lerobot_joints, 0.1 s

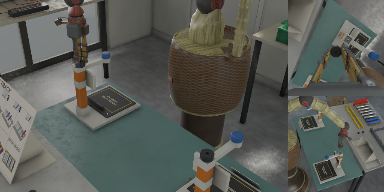R joints -3 18 31 84 0 46 -147, 633 29 341, 0 0 -100, -50 -86 -1, 40. Torso joints 356. Base. Camera 757 1409 1050, -24 -80 -55, -96 28 1
{"j1.pos": -2.6, "j2.pos": 18.4, "j3.pos": 30.6, "j4.pos": 84.3, "j5.pos": 0.4, "j6.pos": 46.2, "j7.pos": -147.5, "grip.pos": 30, "t1.pos": 355.9, "forward.pos": 0.0, "left.pos": 0.0, "turn_left.pos": 0.0}

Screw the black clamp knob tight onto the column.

{"j1.pos": 1.2, "j2.pos": 16.6, "j3.pos": 30.2, "j4.pos": 85.5, "j5.pos": 0.0, "j6.pos": 47.6, "j7.pos": -154.5, "grip.pos": 23, "t1.pos": 355.9, "forward.pos": 0.2, "left.pos": -0.1, "turn_left.pos": 0.0}
